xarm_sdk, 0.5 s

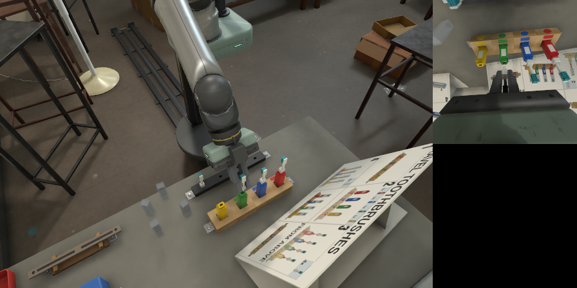R 754 -268 130, 50 0 -86, 0 100 0, 12. Camera 1018 -453 688, -56 27 -78, 50 87 -6
arm.set_servo_cartesian([753.5, -267.6, 129.7, -179.8, 30.2, -179.9])
arm.set_gripper_position(92)

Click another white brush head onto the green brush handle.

arm.set_servo_cartesian([753.6, -267.6, 108.1, -179.8, 30.1, -179.9])
arm.set_gripper_position(0)
